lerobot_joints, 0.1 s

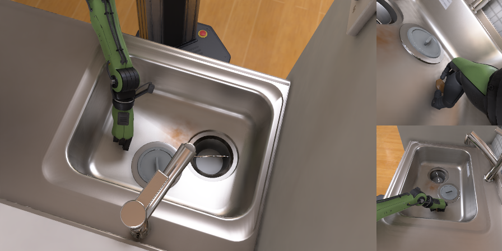R joints -4 28 75 -42 32, 425 -440 -2, -6 -16 -98, 90 -43 1, 19, tips 17 23 106, 17 70 107, 6 43 71, -10 41 63. Torso joints 741. Camera 859 -511 1134, -31 23 -92, 47 88 6
{"j1.pos": -4.1, "j2.pos": 27.9, "j3.pos": 74.9, "j4.pos": -41.9, "j5.pos": 31.7, "grip.pos": 20, "thumb_x.pos": 16.6, "thumb_y.pos": 22.7, "thumb_z.pos": 106.1, "index_x.pos": 17.1, "index_y.pos": 69.7, "index_z.pos": 107.0, "middle_x.pos": 6.2, "middle_y.pos": 43.5, "middle_z.pos": 71.3, "ring_x.pos": -10.1, "ring_y.pos": 40.6, "ring_z.pos": 63.0, "t1.pos": 741.5}

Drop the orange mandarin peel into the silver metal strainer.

{"j1.pos": -5.4, "j2.pos": 29.0, "j3.pos": 79.8, "j4.pos": -45.3, "j5.pos": 32.8, "grip.pos": 15, "thumb_x.pos": 16.6, "thumb_y.pos": 25.0, "thumb_z.pos": 105.1, "index_x.pos": 17.4, "index_y.pos": 66.6, "index_z.pos": 105.9, "middle_x.pos": 6.2, "middle_y.pos": 43.5, "middle_z.pos": 68.8, "ring_x.pos": -10.1, "ring_y.pos": 40.6, "ring_z.pos": 60.3, "t1.pos": 741.6}
